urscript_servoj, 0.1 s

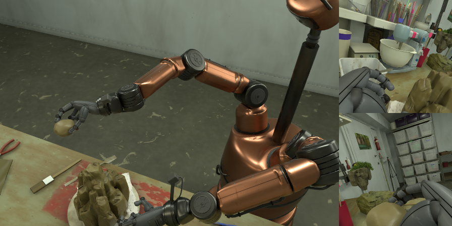R joints 4 51 42 58 59 -45 -35, 774 -94 1173, 82 43 -37, 51 -85 16, 44, tips 11 8 105, 20 63 106, 6 66 105, -8 36 48. L joints 30 32 30 88 64 10 -32, 668 190 1069, 42 -81 -42, -89 -46 0, 26, tips 14 -13 90, 13 -66 91, 5 -37 62, -8 -34 55. Torso joints 23. Camera 709 615 1790, -27 -69 -67, -93 37 -1
servoj([0.0624, 0.8930, 0.7382, 1.0200, 1.0366, -0.7789, -0.6140]) # right
rq_move(115) # right
set_thumb([0.011, 0.008, 0.105]) # right
set_index([0.020, 0.063, 0.106]) # right
set_middle([0.006, 0.066, 0.105]) # right
set_ring([-0.008, 0.036, 0.048]) # right
servoj([0.5191, 0.5564, 0.5276, 1.5349, 1.1145, 0.1681, -0.5531]) # left
rq_move(174) # left
set_thumb([0.014, -0.013, 0.090]) # left
set_index([0.013, -0.066, 0.091]) # left
set_middle([0.005, -0.037, 0.062]) # left
set_ring([-0.008, -0.034, 0.055]) # left
set_torso([0.023])

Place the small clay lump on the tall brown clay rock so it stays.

servoj([-0.0070, 0.8841, 0.7346, 1.0445, 1.0069, -0.8247, -0.5739]) # right
rq_move(162) # right
set_thumb([0.013, 0.017, 0.104]) # right
set_index([0.020, 0.059, 0.105]) # right
set_middle([0.005, 0.061, 0.104]) # right
rq_move(173) # left
set_thumb([0.014, -0.012, 0.091]) # left
set_middle([0.005, -0.036, 0.063]) # left
set_ring([-0.008, -0.034, 0.056]) # left
